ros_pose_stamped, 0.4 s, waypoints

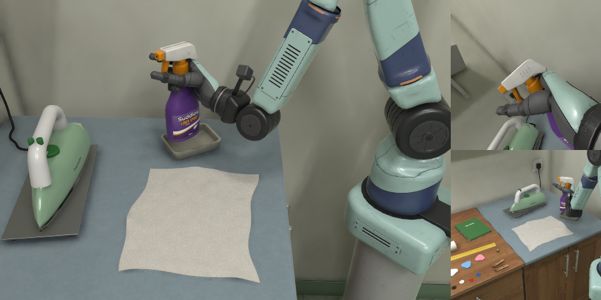R 457 322 211, 59 80 7, 76 -58 28, 48, tips 55 2 121, 23 97 127, 6 34 70, -8 27 74, -29 104 102. Camera -288 812 635, 60 -56 -57, -68 -73 0
pose: {position: {x: 0.4571, y: 0.3218, z: 0.2111}, orientation: {x: -0.560, y: -0.391, z: -0.692, w: 0.236}}
gripper: {position: 0.0483}
thumb: {thumb_x: 0.0555, thumb_y: 0.0020, thumb_z: 0.1209}
index: {index_x: 0.0229, index_y: 0.0971, index_z: 0.1269}
middle: {middle_x: 0.0055, middle_y: 0.0336, middle_z: 0.0701}
ring: {ring_x: -0.0079, ring_y: 0.0273, ring_z: 0.0741}
little: {little_x: -0.0288, little_y: 0.1042, little_z: 0.1023}

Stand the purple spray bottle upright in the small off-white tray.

pose: {position: {x: 0.4809, y: 0.2842, z: 0.1944}, orientation: {x: -0.598, y: -0.328, z: -0.714, w: 0.160}}
gripper: {position: 0.0486}
thumb: {thumb_x: 0.0547, thumb_y: 0.0018, thumb_z: 0.1209}
index: {index_x: 0.0228, index_y: 0.0952, index_z: 0.1274}
middle: {middle_x: 0.0058, middle_y: 0.0352, middle_z: 0.0670}
ring: {ring_x: -0.0084, ring_y: 0.0269, ring_z: 0.0690}
little: {little_x: -0.0282, little_y: 0.1043, little_z: 0.1022}
